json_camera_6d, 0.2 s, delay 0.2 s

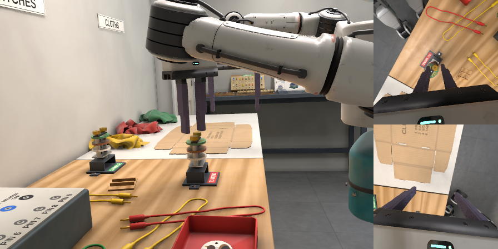R 152 -56 1133, 5 98 17, 98 -2 -18, 128. L 16 6 866, 5 98 17, -83 14 -54, 34. Base. Camera 294, -6 -98 -17
{"right": {"position": [0.152, -0.056, 1.133], "rotation": [0.177, -0.175, 0.968, 0.983, -0.022, -0.184], "gripper": 0.128}, "left": {"position": [0.016, 0.006, 0.866], "rotation": [0.551, 0.111, -0.827, -0.833, 0.138, -0.536], "gripper": 0.034}, "base": [0.000, 0.000, 0.000]}

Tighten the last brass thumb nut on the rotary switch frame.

{"right": {"position": [0.152, -0.056, 1.132], "rotation": [0.177, -0.175, 0.968, 0.983, -0.022, -0.184], "gripper": 0.128}, "left": {"position": [-0.015, -0.007, 0.780], "rotation": [0.832, 0.044, -0.552, -0.551, 0.171, -0.817], "gripper": 0.099}, "base": [0.000, 0.000, 0.000]}
